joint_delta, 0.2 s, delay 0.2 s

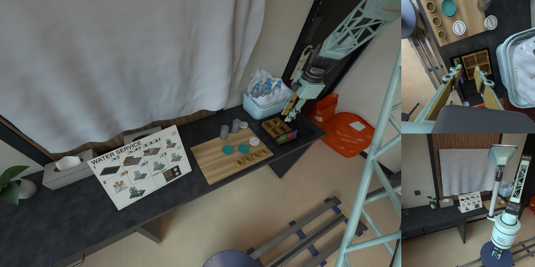R joints -6 46 91 4 42 -113, 882 106 196, 2 4 -100, 90 44 4, 44. Torso joints 124. Base. Camera 49 246 819, 58 30 -76, 46 -89 0

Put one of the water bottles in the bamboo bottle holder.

R490506467524505665499 B500500500
